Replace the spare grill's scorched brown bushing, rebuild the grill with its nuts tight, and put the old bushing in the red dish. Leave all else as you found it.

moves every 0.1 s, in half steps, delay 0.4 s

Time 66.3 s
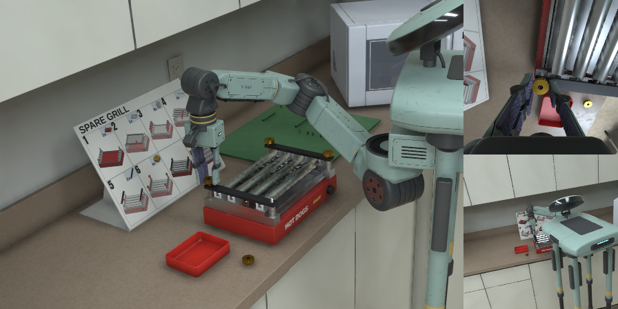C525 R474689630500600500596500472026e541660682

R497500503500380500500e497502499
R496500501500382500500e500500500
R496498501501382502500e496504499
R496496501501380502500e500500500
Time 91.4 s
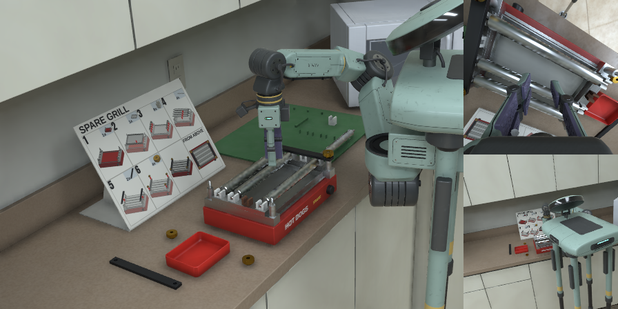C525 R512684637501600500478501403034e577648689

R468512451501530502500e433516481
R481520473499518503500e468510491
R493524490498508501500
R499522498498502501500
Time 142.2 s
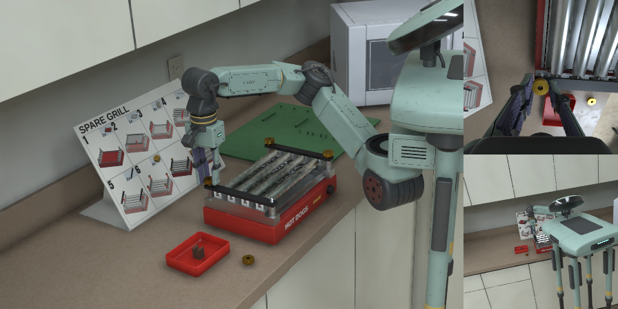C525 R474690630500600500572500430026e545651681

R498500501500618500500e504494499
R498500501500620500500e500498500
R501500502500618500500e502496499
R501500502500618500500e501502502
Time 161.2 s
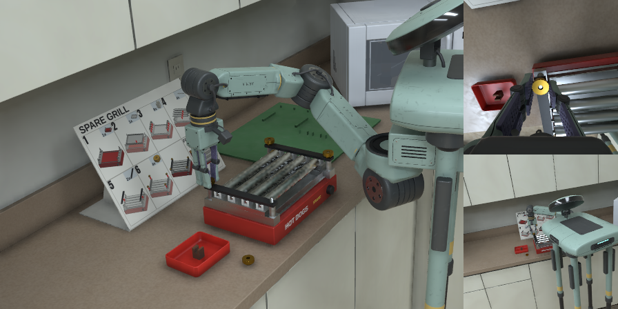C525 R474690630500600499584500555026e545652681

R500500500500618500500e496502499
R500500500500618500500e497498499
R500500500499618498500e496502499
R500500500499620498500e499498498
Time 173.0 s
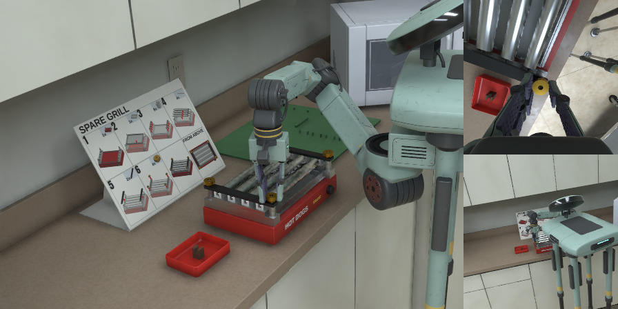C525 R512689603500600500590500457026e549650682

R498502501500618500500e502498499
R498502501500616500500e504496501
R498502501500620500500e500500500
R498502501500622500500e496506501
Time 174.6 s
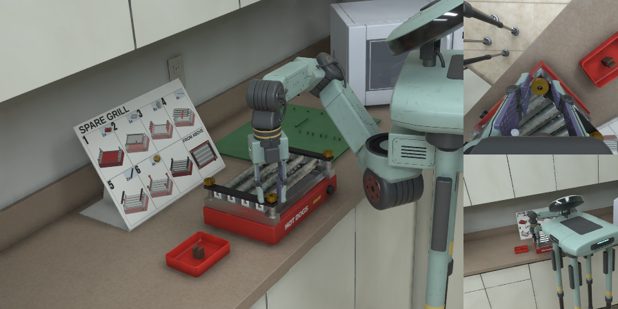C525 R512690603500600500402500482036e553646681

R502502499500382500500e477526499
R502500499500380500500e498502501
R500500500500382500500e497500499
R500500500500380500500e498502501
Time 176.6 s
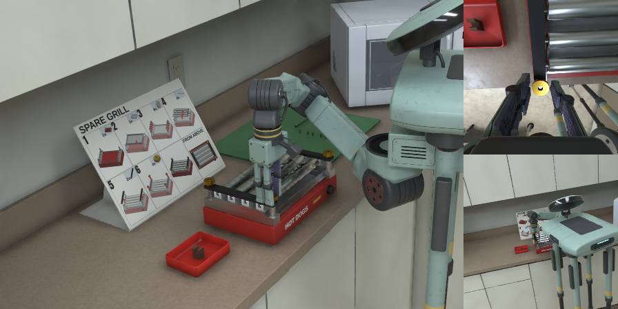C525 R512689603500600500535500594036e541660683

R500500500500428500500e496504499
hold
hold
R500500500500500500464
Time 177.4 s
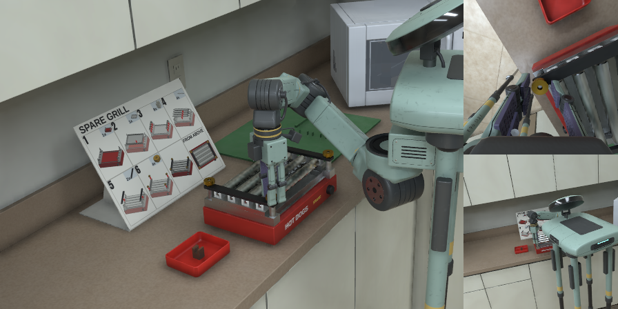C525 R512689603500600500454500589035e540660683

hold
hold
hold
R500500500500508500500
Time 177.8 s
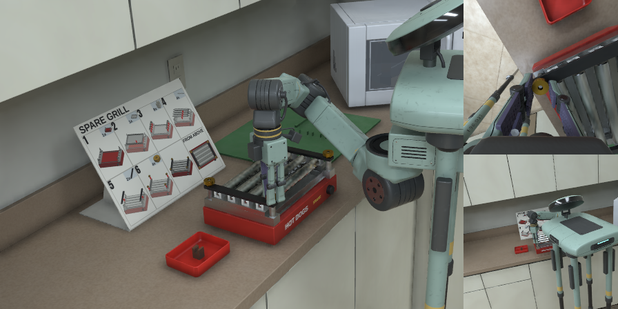C525 R512690603500600500453501588026e540660683

R500500500500546500500
R500500500500590500500e552440500
R500500500500614500500e552442498
R500500500500616500500e534464495
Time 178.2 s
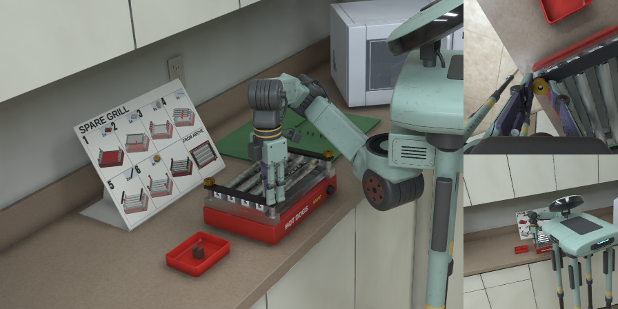C525 R512690603500600500455501589026e541660683

R500500500500616500500e514486498
R500500500500616500500e500500500
R500500500500618500500e494504500
R500500500500618500500e499498498
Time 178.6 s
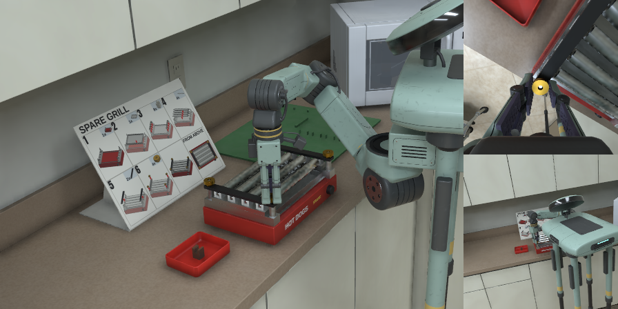C525 R512690603500600500525500597026e549650682

R500500500500620500500e501496497
R500500500500618500500e499498498
R497500499499618498500e496502499
R497500499499618498500e494504500
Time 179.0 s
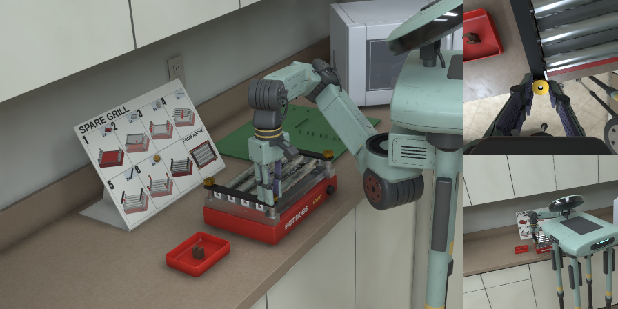C525 R512690603500600500588500547026e549650682

R497500499500620500500e499500498
R497500499500620500500e500500500
R498500501500618500500e498502501
R498500501500620500500e494506502
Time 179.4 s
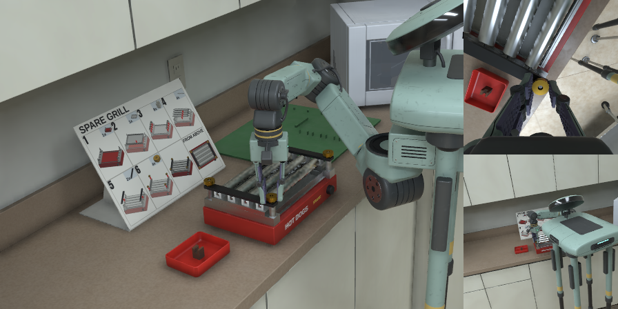C525 R512690603500600500594500467026e549650682

R498500501500618500500e502498499
R498500501500618500500e504496499
R498500501500618500500e500500500
R498500501500620500500e502498499
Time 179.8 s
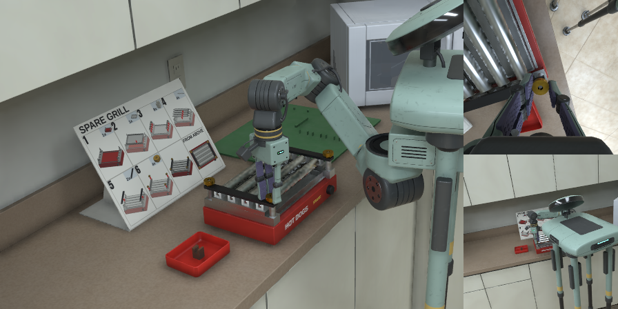C525 R512690603500600500538500407026e549650682

R498500501500620500500e504496501
R498500501500620500500e501500502
R498500501500620500500e497504503
R498500501500610500515e514486498
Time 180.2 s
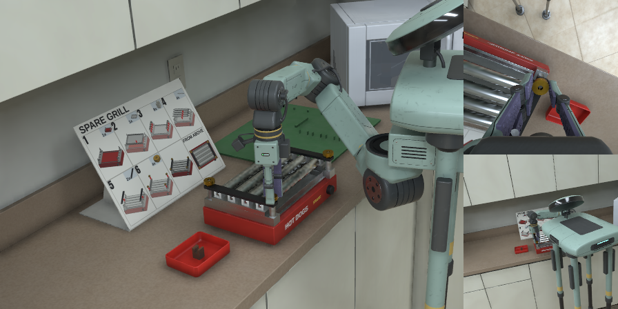C525 R512690602500600500458500409026e549650682

R498500501500572500510
R500500500500530500500
R500500500
hold
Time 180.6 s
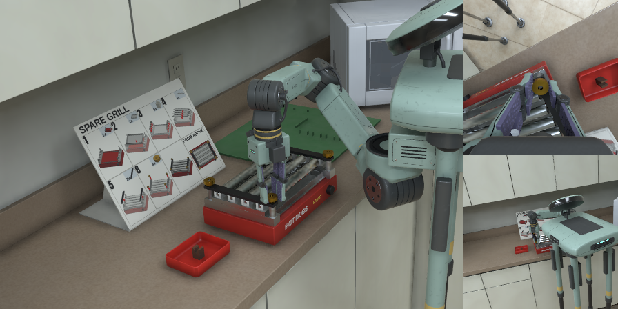C525 R512690603500600500405500470028e550649682

hold
hold
R502500499500454500500
R502500499500408500500e447560511
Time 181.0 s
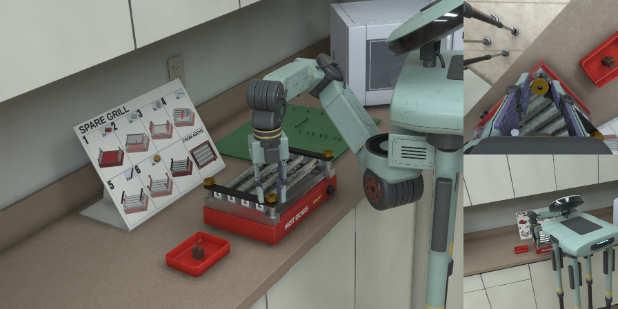C525 R512690603500600500402500483036e552647681

R502502499500384500500
R500502500500384500500e454550500
R502500499500380500500e477526499
R500500500500382500500e496504499
R500500500500384500500e504496501
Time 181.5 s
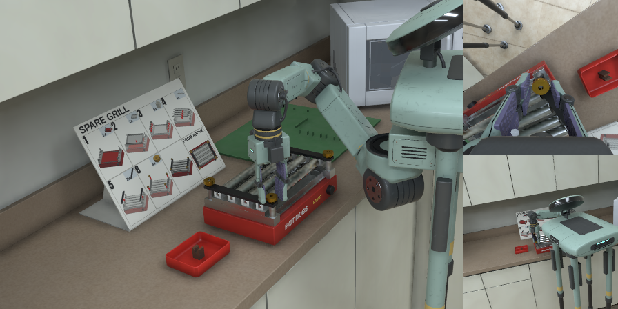C525 R512690603500600500416500445036e544656683

R500500500500380500500e498502501
R500500500500380500500e498504501
R500500500500384500500e503498501
R500500500500382500500e503498501
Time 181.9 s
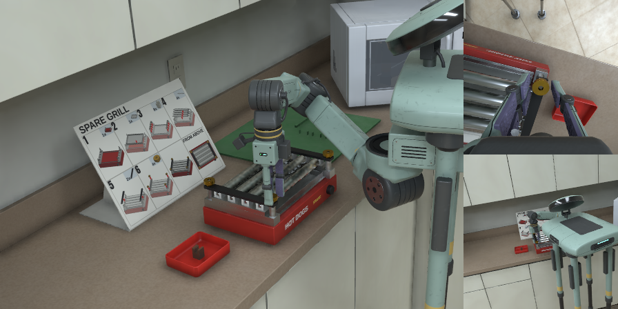C525 R512690603500600500485500401036e541659683

R501498502500380500500e498502501
R501500502500380500500e501502502
R500500500500382500500e504496501
R500500500500380500500e503498501
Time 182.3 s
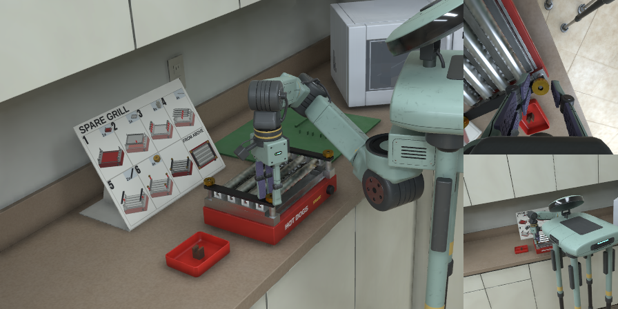C525 R512690603500600500563500422036e541659683

R500500500500382500500e501500502
R500500500500380500500e503498501
R500500500500382500500e498504501
R500500500500382500500e498504501
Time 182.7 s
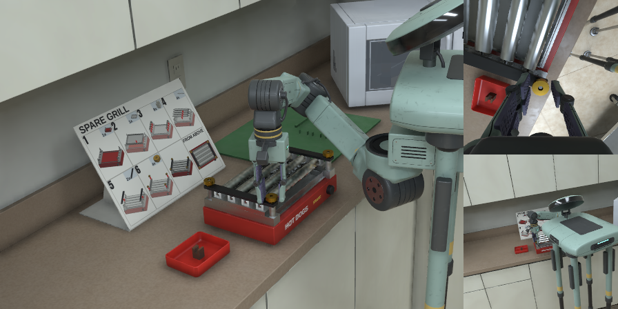C525 R512690603500600500600500495036e541659683

R498500501500382500500e501500502
R500500500500382500500e501500502
R500500500500382500500e498502501
R500500500500380500500e500500500
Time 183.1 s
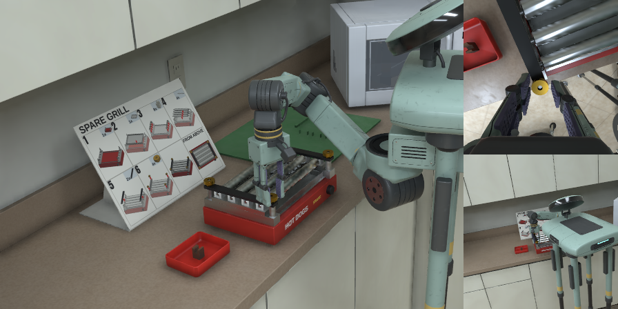C525 R512690603500600500570500571036e541660683

R498500501500388500464e509490501
R500500500500428500500e511488501
hold
R500500500500494500500
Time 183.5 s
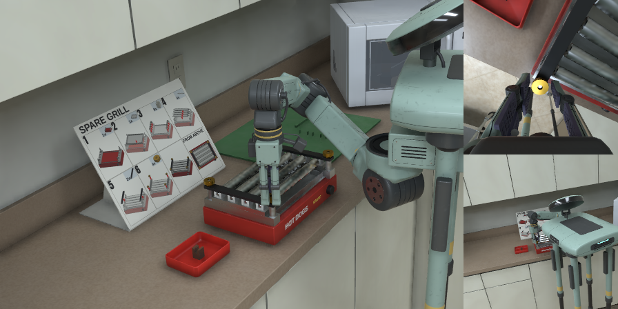C525 R512690603500600500494500600036e541660683

hold
hold
hold
hold
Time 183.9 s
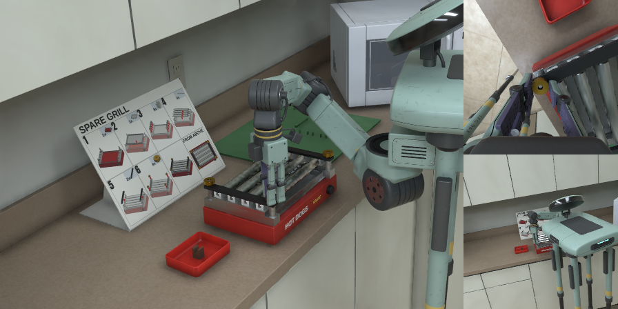C525 R512690603500600500453500588027e542659683

R500500500500508500500
R500500500500548500500
R500500500500590500500e552442498
R500500500500614500500e545450496
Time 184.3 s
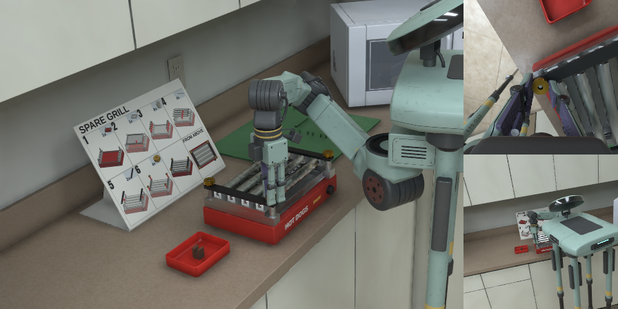C525 R512690603500600500453500588026e542659683

R500500500500620500500e520478498
R500500500500620500500e506494500
R500500500500618500500e502498499
R500500500500618500500e498502501
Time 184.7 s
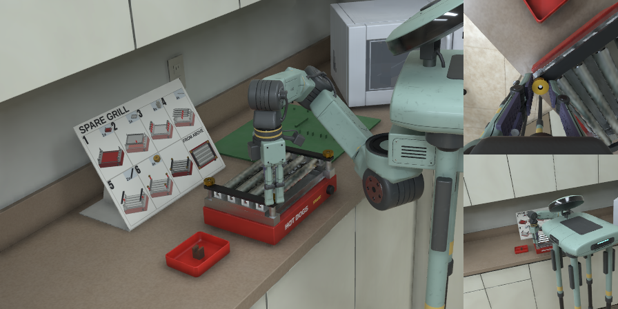C525 R512690603500600500492500600026e549651682

R500500500500616500500e494506502
R500500500500618500500e504496499
R500500500500618500500e506494498
R500500500500618500500e500500500
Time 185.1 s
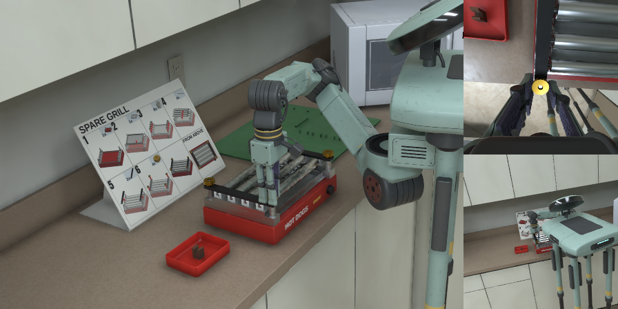C525 R512690603500600500570500572026e549650682

R500500500500616500500e494506502
R500500500500620500500e500500500
R501500502500620500500e504496501
R501500502500618500500e503500501
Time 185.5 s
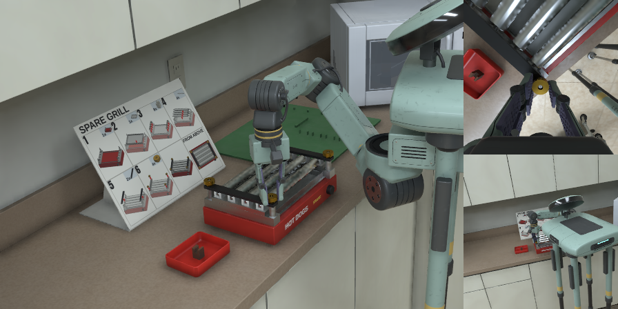C525 R512690602500600500600500497026e550650682

R501500502500620500500e496504501
R500500500500618500500e494506502
R500500500500616500500e503498501
R501500502499618498500e503500501
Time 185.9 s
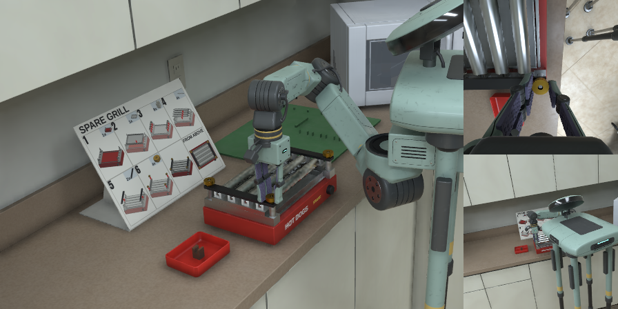C525 R512690602500600500565500424026e550650682

R501500502500620500500e499504503
R501500502500618500500e494508502
R500500500500618500500e504498501
R500500500500618500500e513488500
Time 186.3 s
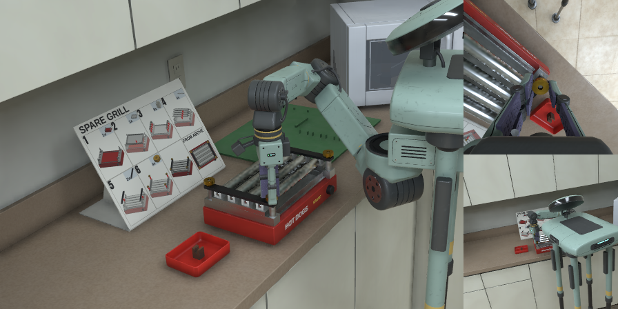C525 R512690603500600500476500403026e549650682

R500500500500610500514e509492501
R500500500500574500510e501500502
hold
R500500500
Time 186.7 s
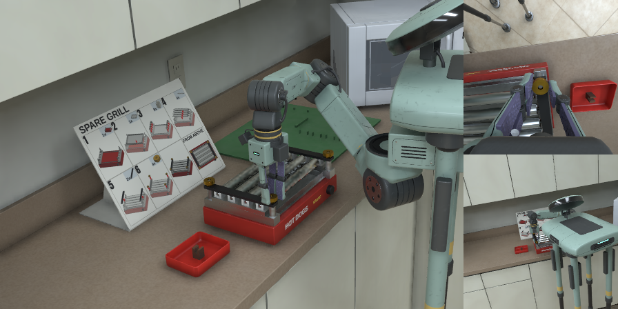C525 R512690603500600500418500443026e550649682

hold
hold
R500500500500454500500
R500500500500408500500e447562506
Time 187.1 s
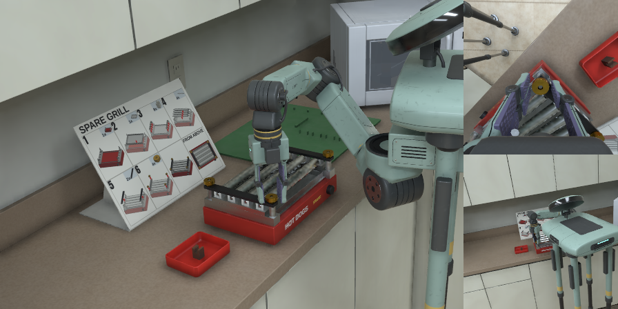C525 R512690603500600500401500483036e550649682

R500502500500384500500e447562504
R500502500500382500500e466538500
R502500499500382500500e489512499
R500500500500382500500e496506499
R500500500500382500500e497502499
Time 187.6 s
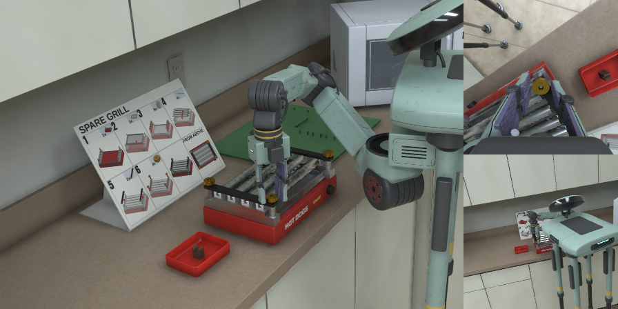C525 R512690603500600500417500445036e542658683

R500500500500380500500e500498500
R502500499500382500500e504494501
R500500500500384500500e502498499
R500500500500382500500e502498499
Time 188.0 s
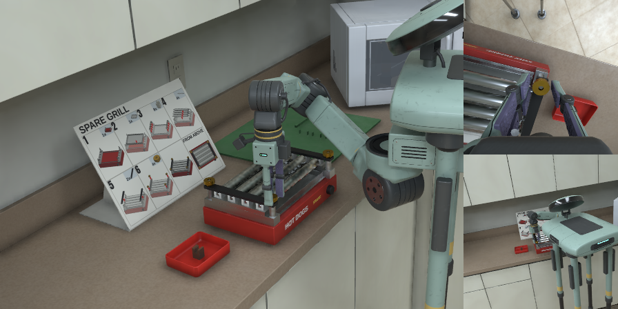C525 R512690603500600500485500401036e541660683

R500500500500382500500e504496501
R500500500500384500500e498502501
R501500502500382500500e496506501
R498500501500384500500e503498501
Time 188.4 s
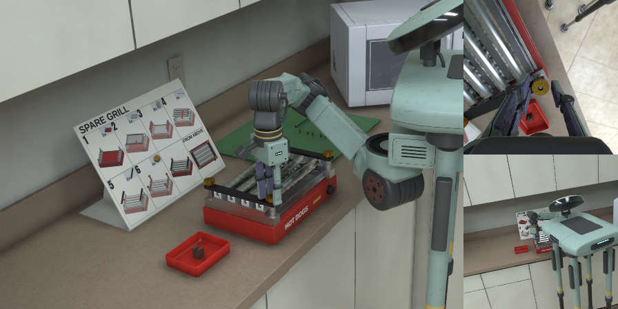C525 R512690603500600500564500423036e541660683

R500500500500382500500e503498501
R500500500500380500500e498502501
R500500500500380500500e501502502
R500500500500380500500e504496501
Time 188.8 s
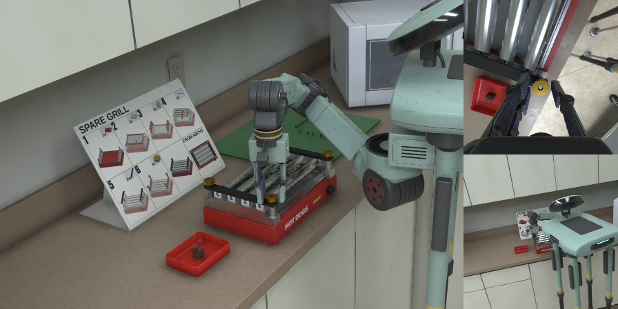C525 R512690603500600500600500495036e541660683

R500500500500384500500e501500502
R498500501500382500500e501500502
R498500501500384500500e504496501
R500500500500382500500e498504501
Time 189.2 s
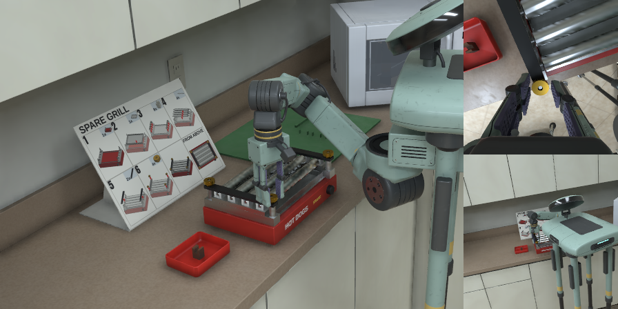C525 R512690603500600500570500571036e541660683

R500500500500390500500e494506500
R500500500500428500500
R500500500
hold
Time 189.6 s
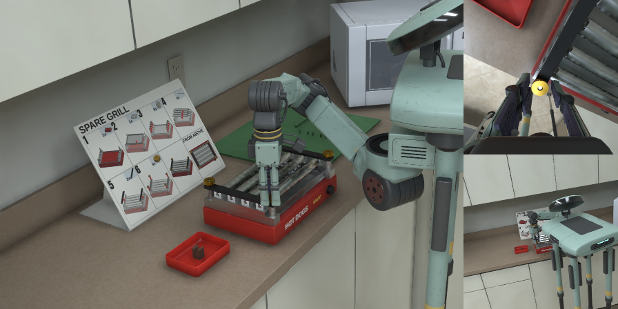C525 R512690603500600500494500600036e541660683

R500500500500500500464
hold
hold
hold
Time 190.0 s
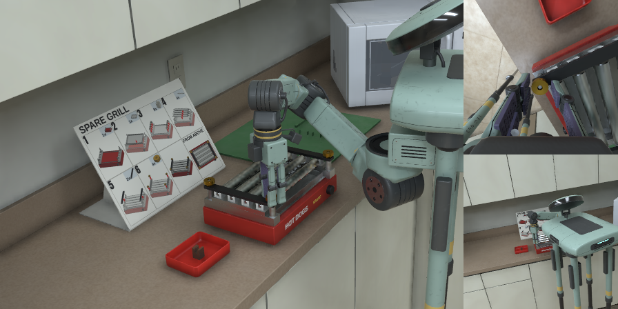C525 R512690603500600500453500588036e540661683

hold
hold
hold
hold
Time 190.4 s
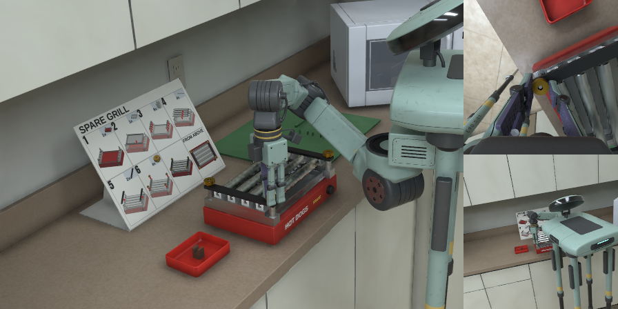C525 R512690603500600500453500588026e540661683

R500500500500508500500
R500500500500548500500e532464502
R500500500500590500500
R500500500500612500500
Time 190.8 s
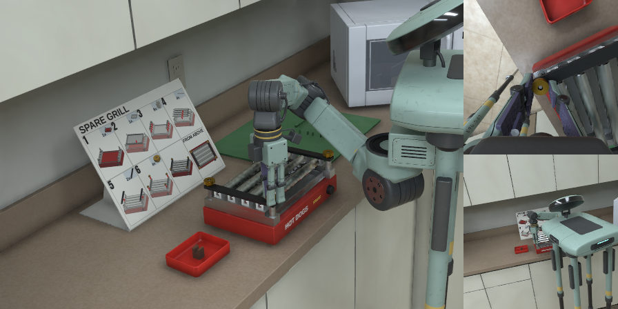C525 R512690603500600500453500588026e540661683

R500500500500618500500e537460497
R500500500500616500500e508492499
R500500500500620500500e502498499
R500500500500618500500e504494499
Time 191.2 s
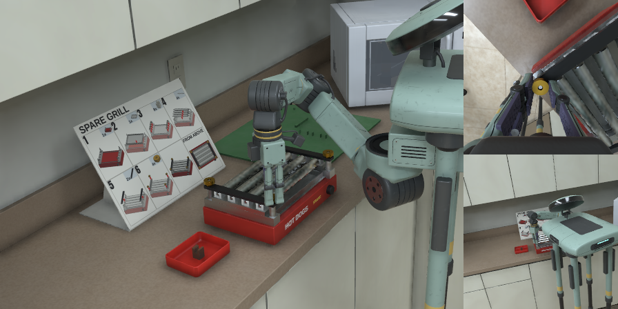C525 R512690603500600500494500600025e548652683

R500500500500618500500e499498498
R500500500500618500500e494506500
R500498500500618500500e494506500
R500498500499620498500e499498498
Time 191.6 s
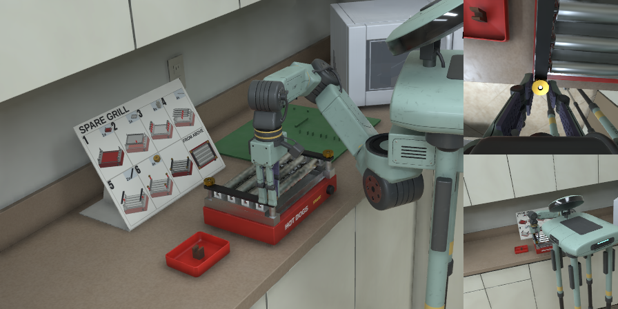C525 R512690603500600500569501572025e550650682

R500498500499618498500e502496499
R498498501500620500500e497500499
R498498501500618500500e494506500
R498498501500618500500e502498499
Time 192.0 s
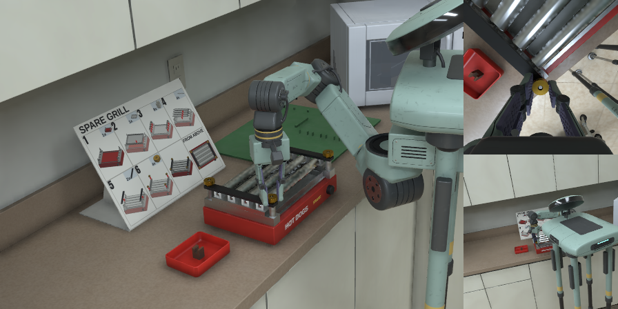C525 R512690603500600500600500497025e549650682

R498498501500618500500e504494499
R498498501500620500500e500498500
R498498501500618500500e496504501
R498498501500618500500e500500500
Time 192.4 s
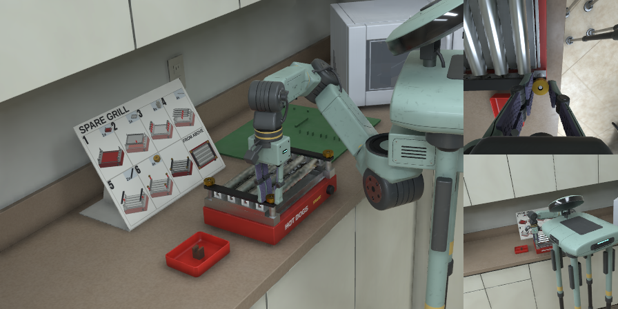C525 R512690603500600500565500424025e549650682

R498498501500618500500e503498501
R498498501498620501500e503500501
R499498503498620501500e499504503
R499498503500620500500e503498501
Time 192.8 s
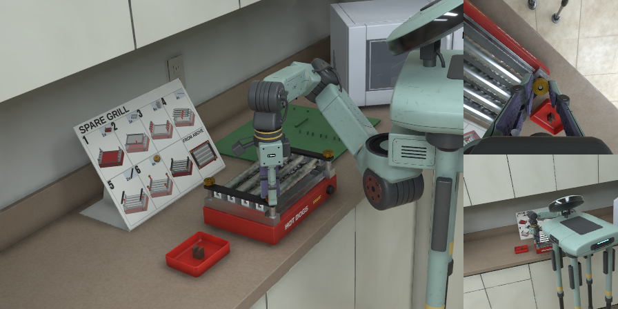C525 R512690602500600500487500401025e549650682

R499498503500612500500e516484497
R500496500500574500500
hold
hold
